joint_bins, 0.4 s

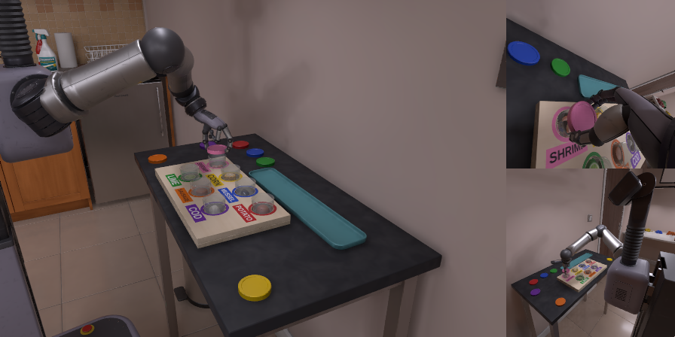R joints 120 32 52 112 77 85 -50, 491 -129 940, 0 0 -100, 58 -81 0, 53, tips 13 7 105, 20 72 105, 5 72 105, -8 36 47. Torso joints 757. Base. Camera -11 -1090 1336, 50 77 -40, 83 -55 -2

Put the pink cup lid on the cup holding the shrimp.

122 124 125 128 124 125 135 120 128 128 128 128 128 128 128 128 128 128 128 128 128 128 128 128
